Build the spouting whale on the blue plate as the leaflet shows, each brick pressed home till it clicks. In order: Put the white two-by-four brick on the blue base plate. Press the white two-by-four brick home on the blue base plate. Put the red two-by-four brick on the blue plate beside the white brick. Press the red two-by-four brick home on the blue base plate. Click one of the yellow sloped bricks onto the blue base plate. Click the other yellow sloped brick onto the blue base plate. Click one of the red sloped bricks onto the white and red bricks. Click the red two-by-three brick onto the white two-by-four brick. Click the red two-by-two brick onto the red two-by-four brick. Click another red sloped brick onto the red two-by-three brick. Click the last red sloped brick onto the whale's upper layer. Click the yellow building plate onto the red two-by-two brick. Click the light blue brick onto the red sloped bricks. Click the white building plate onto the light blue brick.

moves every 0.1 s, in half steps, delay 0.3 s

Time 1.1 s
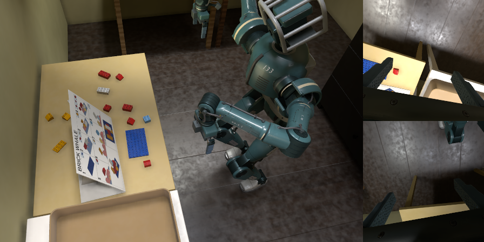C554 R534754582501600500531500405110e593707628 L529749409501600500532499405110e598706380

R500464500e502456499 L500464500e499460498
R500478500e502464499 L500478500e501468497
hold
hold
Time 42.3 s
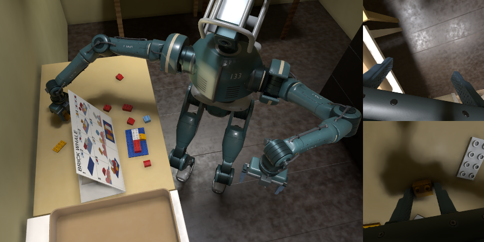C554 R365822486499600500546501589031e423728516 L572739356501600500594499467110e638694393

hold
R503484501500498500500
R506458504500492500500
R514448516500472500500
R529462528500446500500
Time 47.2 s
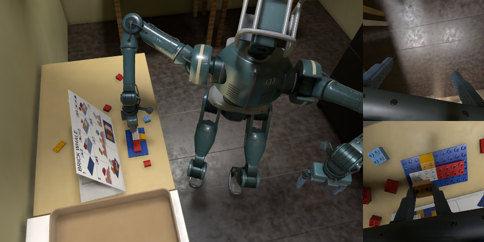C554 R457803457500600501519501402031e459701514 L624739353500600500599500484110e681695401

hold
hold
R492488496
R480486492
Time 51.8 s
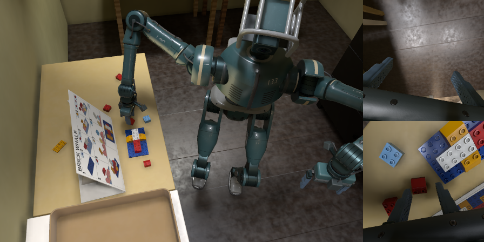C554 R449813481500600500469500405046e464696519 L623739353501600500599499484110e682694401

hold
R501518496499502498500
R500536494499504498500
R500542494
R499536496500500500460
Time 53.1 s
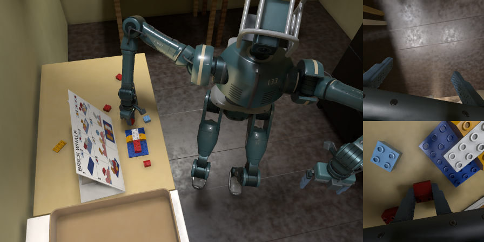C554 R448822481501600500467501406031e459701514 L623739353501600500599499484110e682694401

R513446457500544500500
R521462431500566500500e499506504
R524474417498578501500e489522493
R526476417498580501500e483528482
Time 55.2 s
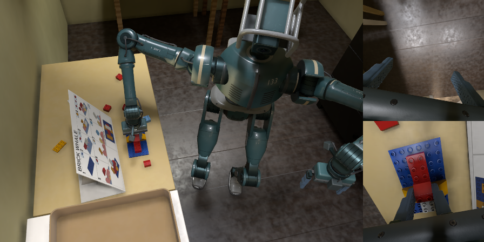C554 R458815451501600504402501480031e453711505 L623739353501600500599499484110e682694401

R503502497
hold
R503502501
R501506502
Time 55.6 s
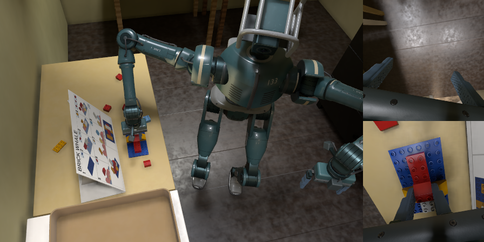C554 R458815450501600504402501480031e453711505 L623739353501600500599499484110e682694401

R499512503
R499518503
R499524503
hold
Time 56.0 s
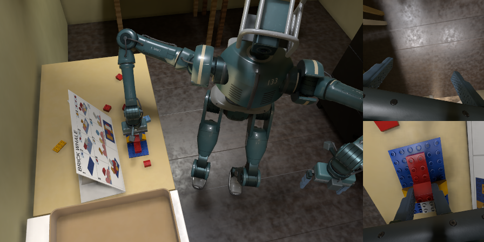C554 R458815450501600503402501480031e453711504 L624739353501600500599499484110e682694401

hold
hold
hold
R501510502
R501502502
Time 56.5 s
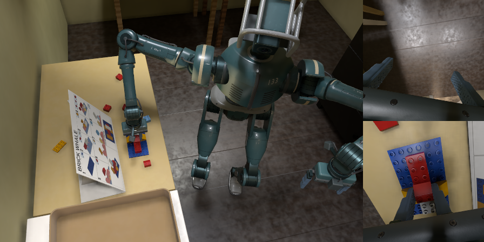C554 R458816450500600503402501480031e453711504 L624739353501600500599500484110e682694401

hold
R501500502502500499515
hold
hold
hold
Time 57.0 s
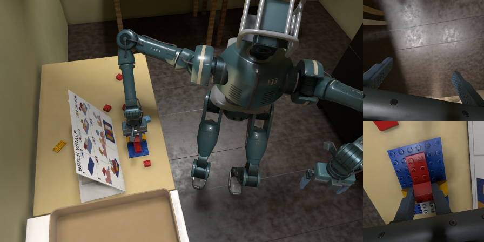C554 R458816450501600503402501480031e453711504 L623739353501600500599499484110e682694401

R498496501
R497474503501498502500
R495452510499492503500
R486456545498472501500
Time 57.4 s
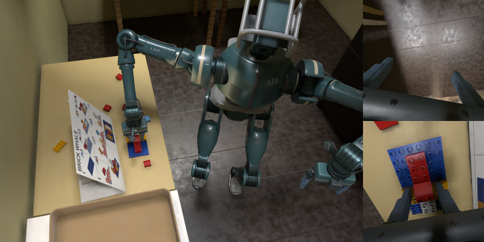C554 R458816451501600504402502480046e453711504 L623739353501600500599499484110e682694401

R476476583498450501500e542448560
R468498609499436498500e546448558
R468512615499430498500e544454546
R465518618499428498500e537460534
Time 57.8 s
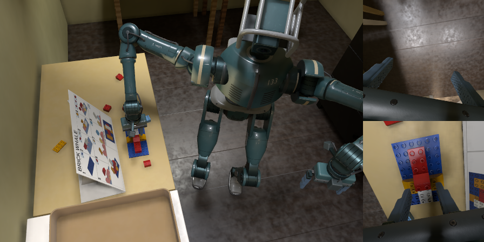C554 R455808460499600503408500461046e458703514 L623739353501600500599499484110e682695401

R466518616499428498500e534470531
R466516616501430497500e529482530
R468516610501432497500e529498534
R474512590501444497500
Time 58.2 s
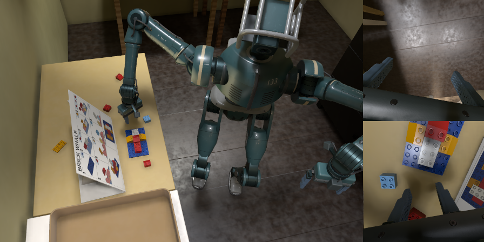C554 R449810481499600501433500426046e467694522 L623739353501600500599499484110e682694401

R482508563499458498500
R490504533499476498500
hold
hold
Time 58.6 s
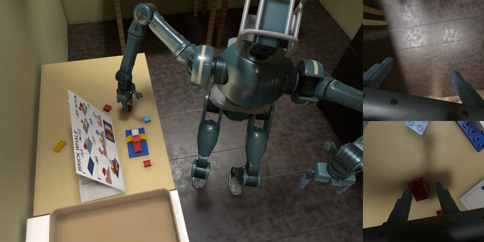C554 R443813503500600500473500404046e472695529 L623739353501600500599499484110e682695401

hold
R499516492501502502500
R497532486
R496540489501502502500
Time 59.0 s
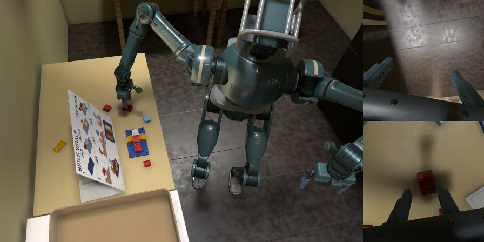C554 R442813504500600500477500403046e473695529 L623739353501600500599499484110e682695401

R499536496500502500460
R500522500500500500460
R500508500500500500460
R500502500500500500464
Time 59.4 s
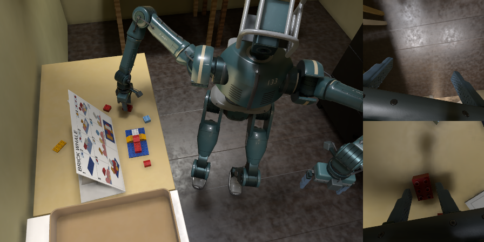C554 R442821502500600500475500403045e467699525 L623739353501600500599499484110e682695401

hold
hold
R500496500
R502476495500504500500
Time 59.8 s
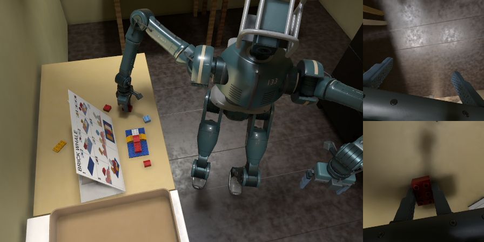C554 R442822502499600500475500403031e467700525 L623739353501600500599499484110e682695401

R506454485500512500500e521470512
R517448456500534500500e515466499
R526456428500558500500e498472482
R531468411500570500500e486482471
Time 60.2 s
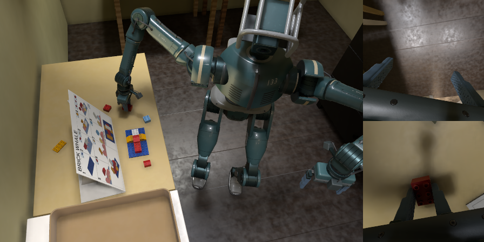C554 R442817501499600500472500404031e469697526 L623739353501600500599499484110e682694401

R532476409500574500500e482494472
R533480406498576501500e479508477
R533480406498576501500
R531486407498574501500
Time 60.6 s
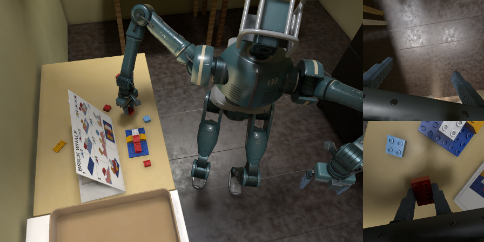C554 R449809482500600501427501431031e467693521 L623739353501600500599499484110e682695401

R528498416498568501500
R520520442498546501500
R510538473498522501500
R504530492500508500500
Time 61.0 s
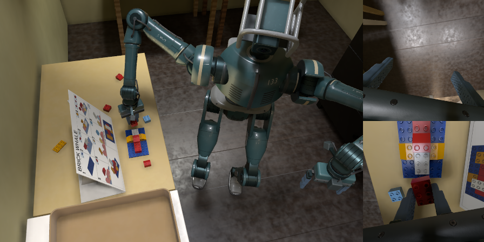C554 R455807463500600501403500474031e461698516 L623739353501600500599499484110e682694401

hold
R500500500
hold
hold
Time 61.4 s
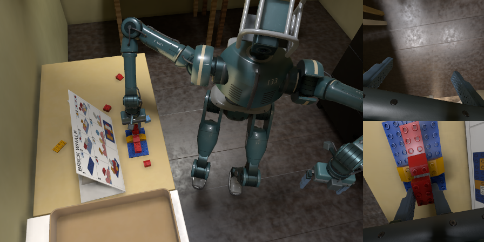C554 R456812462500600501402500480031e458702512 L623739353501600500599499484110e682694401

hold
R500506494499500498500
R500512487499500496500
R499514490
R499510496
R502506499
hold
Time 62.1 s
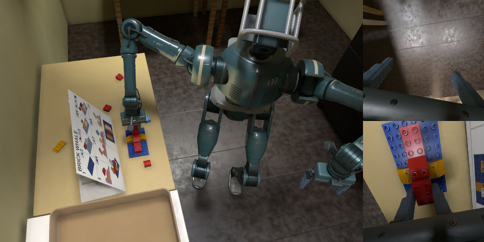C554 R456813460502600500402502480031e457704510 L623739353501600500599499484110e682694401

R500502500
R497502499
R498506501
R500512500
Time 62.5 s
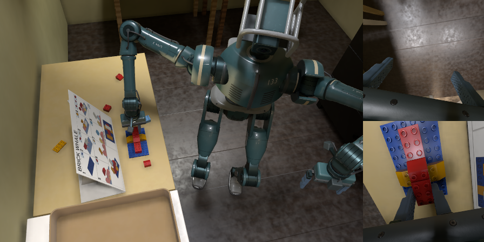C554 R456814460502600500402502480031e456704510 L623739353501600500599499484110e682694401

R500520500
R500528500
hold
hold
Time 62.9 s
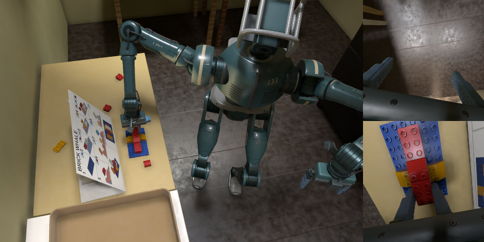C554 R456815460501600500402501480031e456705509 L624739353501600500599499484110e682694401

R501518502
hold
hold
R501508502
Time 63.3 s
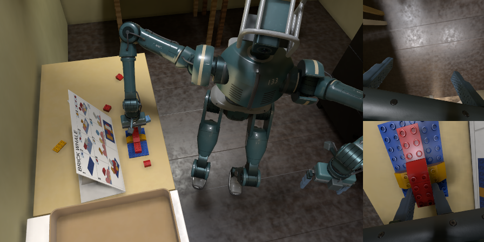C554 R456816460501600500402501480031e455705508 L624739353501600500599499484110e682694401

R499502503
hold
R501500502500500500515
hold
R500500500
hold
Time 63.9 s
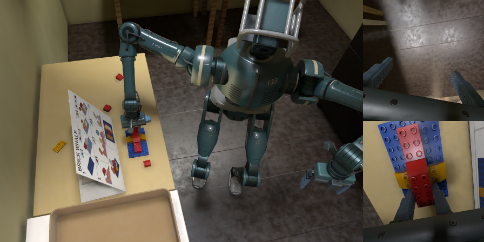C554 R456816460501600500402501480031e456705509 L623739353501600500599499484110e682694401

R500496500
R499472503
R491448511501494502500e525472536
R471452546501474502500e537460544
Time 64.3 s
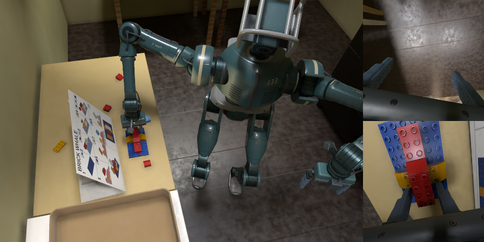C554 R456816460501600500402501480046e456705509 L623739353501600500599499484110e682694401

R455476583500454500500e541458545
R442500607500444500500e537466538
R434512610500438500500e529484534
R427516606502436499500e520504533
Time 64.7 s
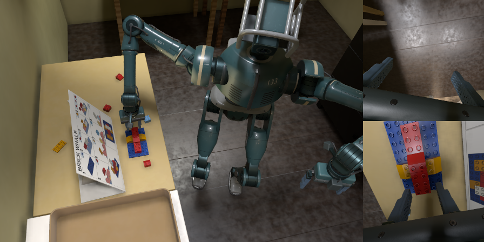C554 R451808469501600500407501464046e463697517 L623739353501600500599499484110e682695401

R418516598502436499500e514524533
R407516585502436499500e505542528
R399516569500440500500
R412512545500452500500
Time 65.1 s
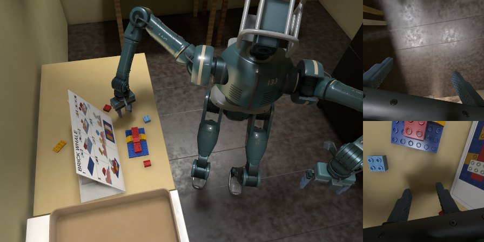C554 R435810491500600500431500427046e467697524 L623739353501600500599499484110e682694401

R433508527500464500500
R462504513503480501500
hold
hold
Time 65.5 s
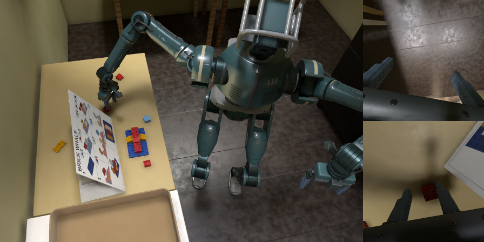C554 R417813502501600500460500408046e466707526 L623739353501600500599499484110e682695401

R500500500500500500500
R500500500
hold
R499502498
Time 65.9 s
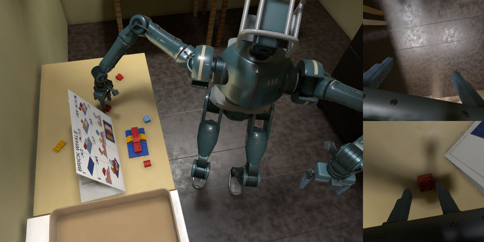C554 R416813503500600501463501407046e465708526 L623739353501600500599499484110e682695401

R498516494500502500500
R497532491
R497540491499502503500
R499536496499502503460
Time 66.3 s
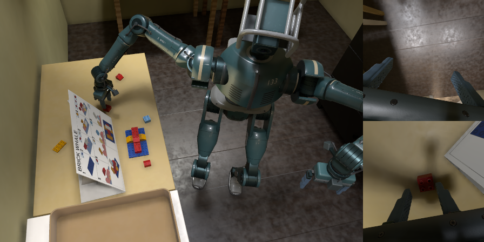C554 R415816502500600500462501407046e464709525 L623739353501600500599499484110e682695401

R500520500500500500460
R500506500500500500460
R500502500500500500467
R500496500
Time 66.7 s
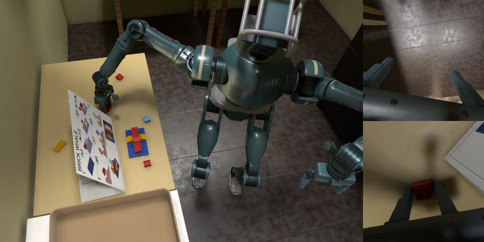C554 R415822501500600500462500408031e462712522 L623739353501600500599499484110e682695401

R500472500
R504444499500502500500e521472523
R515426482500508500500e524458521
R530428460500518500500e520450510
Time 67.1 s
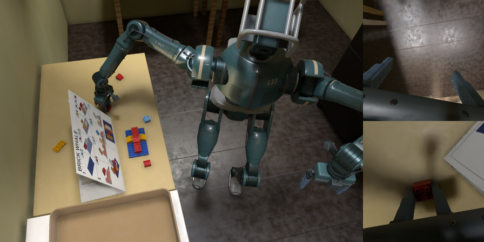C554 R415818501500600500462500408031e462711523 L623739353501600500599499484110e682695401

R550456430500532500500e508456493
R567484407500542500500e494466477
R575500393500546500500e481478464
R575502393498548501500
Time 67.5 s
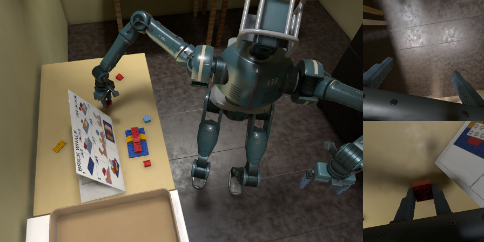C554 R421806493499600500450500413031e467701525 L623739353501600500599499484110e682694401

R575502393498548501500
R576500395497548499500
R576500395497548499500
R574500396498550501500
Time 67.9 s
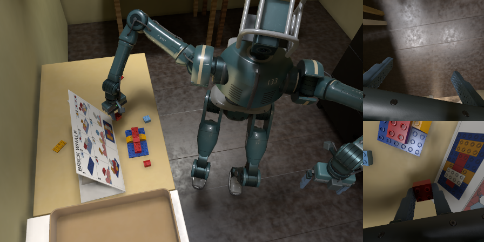C554 R437806471499600501425500434031e462698517 L623739353501600500599499484110e682694401

R574502396500550500500
R570506402498546501500
R551524427498534501500
R530536458498520501500
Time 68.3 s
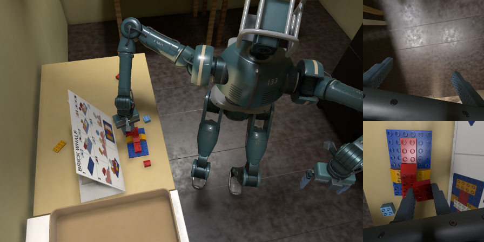C554 R455806446500600501405500468031e455705507 L623739353501600500599499484110e682694401

R513528483
R504510494499502498500
hold
R498500501
